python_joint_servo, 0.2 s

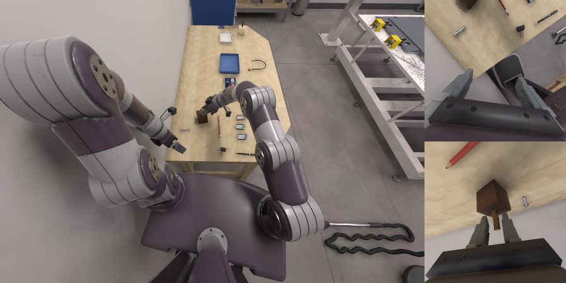R joints -25 71 -2 68 -118 -38 73, 549 177 93, 7 64 -77, -99 11 1, 30. L joints 28 -7 22 143 40 25 82, 265 230 207, 15 -22 -96, -56 -82 10, 94. Torso joints 736. Camera 6 14 792, 45 9 -89, 20 -98 0
right.servo_j([-0.440, 1.233, -0.040, 1.188, -2.055, -0.669, 1.266])
right.gripper.move(0.030)
left.servo_j([0.491, -0.114, 0.379, 2.494, 0.690, 0.440, 1.430])
left.gripper.move(0.094)
torso.move(0.736)

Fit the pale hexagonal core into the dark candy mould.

right.servo_j([-0.438, 1.210, -0.043, 1.204, -2.068, -0.675, 1.280])
right.gripper.move(0.070)
left.servo_j([0.491, -0.115, 0.380, 2.494, 0.691, 0.439, 1.428])
